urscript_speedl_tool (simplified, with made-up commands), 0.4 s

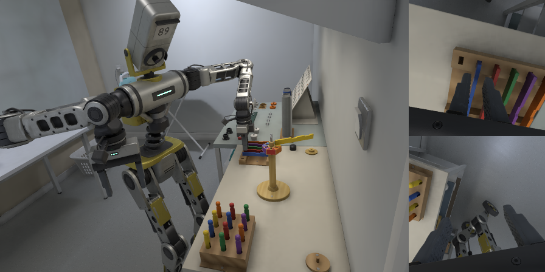R -251 358 557, 0 100 -1, -97 0 -25, 74. L 118 555 1087, 0 100 -1, 32 1 95, 18. Base. Camera 628, -5 40 91, 99 13 0

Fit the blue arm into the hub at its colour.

right: speedl(in_tool([0.000, 0.000, 0.000, 0.00, 0.00, 0.00]), a=5)
right: rq_move(84)
left: speedl(in_tool([0.000, 0.000, 0.062, 0.00, 0.00, 0.00]), a=5)
left: rq_move(220)
set_base([0.000, 0.000, 0.000])
